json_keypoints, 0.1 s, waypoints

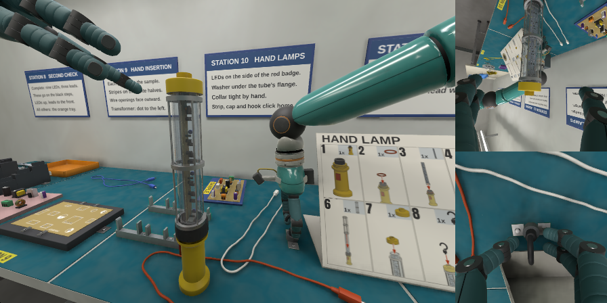R 536 -158 39, -4 -12 -99, 97 -24 -1, 32, tips 0 -25 146, 12 24 147, -12 24 147. L 416 130 334, 28 -82 -50, 95 32 -1, 126, tips 0 76 145, 12 -74 147, -12 -74 147. Base. Camera 201 -1 283, 98 -1 -20, -1 -100 0
{"right": {"points": [540.8, -142.8, 157.6, 510.4, -151.2, 38.9, 561.2, -163.8, 38.3], "thumb": [0.0, -25.4, 145.7], "index": [11.5, 24.1, 146.7], "middle": [-11.5, 23.9, 146.7]}, "left": {"points": [382.7, 227.9, 394.6, 484.9, 153.1, 333.9, 346.6, 106.1, 334.8], "thumb": [0.0, 75.6, 145.4], "index": [11.5, -73.9, 146.7], "middle": [-11.5, -74.3, 146.7]}, "base": [0.0, 0.0, 0.000]}

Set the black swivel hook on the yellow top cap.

{"right": {"points": [540.6, -143.4, 149.7, 510.5, -151.1, 30.9, 561.2, -163.9, 30.3], "index": [11.5, 23.9, 146.8], "middle": [-11.5, 24.2, 146.8]}, "left": {"points": [382.8, 228.4, 395.3, 484.9, 153.6, 334.4, 346.6, 106.6, 335.5], "thumb": [0.0, 76.1, 145.1], "index": [11.5, -73.9, 146.4], "middle": [-11.5, -74.5, 146.3]}, "base": [0.3, 0.1, 0.001]}
